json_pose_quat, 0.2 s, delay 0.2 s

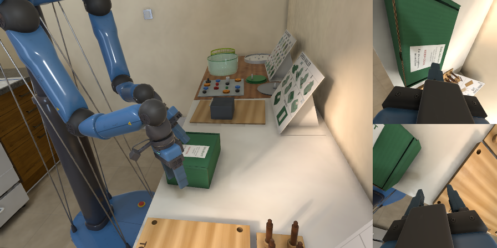R 547 -316 923, 17 -1 -98, 75 -65 14, 60. L 521 -118 937, 64 -10 -76, 76 -3 65, 0. Base. Camera 790 -878 1426, -28 84 -47, 96 26 -11
{"right": {"position": [0.547, -0.316, 0.923], "rotation": [0.040, 0.904, 0.419, 0.077], "gripper": 0.060}, "left": {"position": [0.521, -0.118, 0.937], "rotation": [0.274, 0.684, 0.641, 0.213], "gripper": 0.000}, "base": [0.000, 0.000, 0.000]}

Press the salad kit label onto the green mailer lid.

{"right": {"position": [0.548, -0.316, 0.923]}, "left": {"position": [0.582, -0.120, 0.904], "rotation": [0.233, 0.677, 0.660, 0.228]}}
